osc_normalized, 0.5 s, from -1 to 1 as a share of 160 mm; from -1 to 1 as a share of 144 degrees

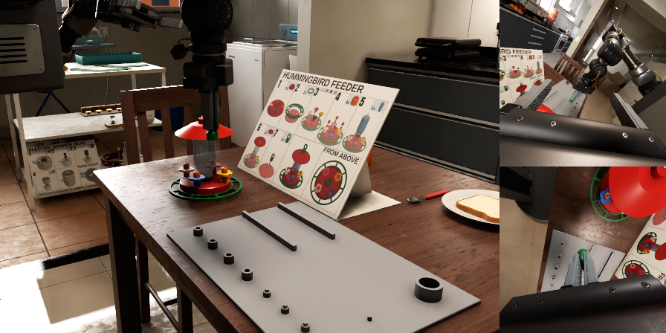R 407 -162 210, 0 0 -100, 91 42 0, 6. L 443 97 411, 11 -99 -7, -92 -13 36, 110. Base. Camera -110 -943 422, 59 75 -31, 78 -62 0

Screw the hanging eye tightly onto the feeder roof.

[0.242, 0.336, 0.172, 0.001, 0.002, 0.140, 1.00, 0.000, 0.000, 0.000, 0.000, 0.000, 0.000, -1.00, 0.000, 0.000, 0.000]
